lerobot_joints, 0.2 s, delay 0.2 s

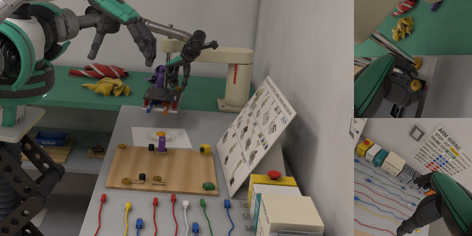R joints 12 98 35 94 98 -95 9, 393 -472 456, 0 0 -100, 100 0 0, 96, tips 15 -12 123, 21 106 124, 4 106 125, -13 107 122, -28 104 102. L joints 108 58 -118 64 -102 105 -45, 471 556 137, 1 0 -100, 68 -73 1, 32, tips 15 -23 125, 24 -70 126, 6 -71 125, -10 -40 65, -21 -39 59. Torso joints 293. Base. Camera 566 -1638 713, -4 95 -31, 99 7 8
{"right_j1.pos": 12.4, "right_j2.pos": 98.4, "right_j3.pos": 35.2, "right_j4.pos": 93.9, "right_j5.pos": 97.7, "right_j6.pos": -95.1, "right_j7.pos": 8.8, "right_grip.pos": 100, "right_thumb_x.pos": 15.0, "right_thumb_y.pos": -12.0, "right_thumb_z.pos": 123.1, "right_index_x.pos": 21.1, "right_index_y.pos": 105.7, "right_index_z.pos": 124.2, "right_middle_x.pos": 4.0, "right_middle_y.pos": 106.2, "right_middle_z.pos": 125.3, "right_ring_x.pos": -12.5, "right_ring_y.pos": 106.7, "right_ring_z.pos": 121.6, "right_little_x.pos": -28.2, "right_little_y.pos": 104.4, "right_little_z.pos": 102.2, "left_j1.pos": 107.9, "left_j2.pos": 58.4, "left_j3.pos": -117.9, "left_j4.pos": 64.2, "left_j5.pos": -102.0, "left_j6.pos": 104.9, "left_j7.pos": -45.1, "left_grip.pos": 34, "left_thumb_x.pos": 14.9, "left_thumb_y.pos": -23.3, "left_thumb_z.pos": 124.6, "left_index_x.pos": 23.8, "left_index_y.pos": -70.3, "left_index_z.pos": 125.6, "left_middle_x.pos": 6.2, "left_middle_y.pos": -71.0, "left_middle_z.pos": 125.5, "left_ring_x.pos": -9.6, "left_ring_y.pos": -39.8, "left_ring_z.pos": 65.0, "left_little_x.pos": -21.3, "left_little_y.pos": -39.2, "left_little_z.pos": 59.3, "t1.pos": 292.7, "forward.pos": 0.0, "left.pos": 0.0, "turn_left.pos": 0.0}

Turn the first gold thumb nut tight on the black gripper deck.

{"right_j1.pos": 12.4, "right_j2.pos": 98.4, "right_j3.pos": 35.2, "right_j4.pos": 93.9, "right_j5.pos": 97.7, "right_j6.pos": -95.2, "right_j7.pos": 8.8, "right_grip.pos": 100, "right_thumb_x.pos": 14.9, "right_thumb_y.pos": -11.9, "right_thumb_z.pos": 123.1, "right_index_x.pos": 21.1, "right_index_y.pos": 105.6, "right_index_z.pos": 124.3, "right_middle_x.pos": 3.9, "right_middle_y.pos": 106.2, "right_middle_z.pos": 125.3, "right_ring_x.pos": -12.6, "right_ring_y.pos": 106.7, "right_ring_z.pos": 121.6, "right_little_x.pos": -28.2, "right_little_y.pos": 104.3, "right_little_z.pos": 102.2, "left_j1.pos": 98.8, "left_j2.pos": 45.2, "left_j3.pos": -113.1, "left_j4.pos": 33.0, "left_j5.pos": -89.4, "left_j6.pos": 114.1, "left_j7.pos": -30.4, "left_grip.pos": 34, "left_thumb_x.pos": 15.2, "left_thumb_y.pos": -23.0, "left_thumb_z.pos": 124.7, "left_index_x.pos": 23.2, "left_index_y.pos": -70.2, "left_index_z.pos": 125.6, "left_middle_x.pos": 6.2, "left_middle_y.pos": -71.0, "left_middle_z.pos": 125.5, "left_ring_x.pos": -9.6, "left_ring_y.pos": -39.4, "left_ring_z.pos": 64.9, "left_little_x.pos": -20.8, "left_little_y.pos": -38.6, "left_little_z.pos": 58.8, "t1.pos": 292.7, "forward.pos": -0.2, "left.pos": 0.0, "turn_left.pos": 0.0}
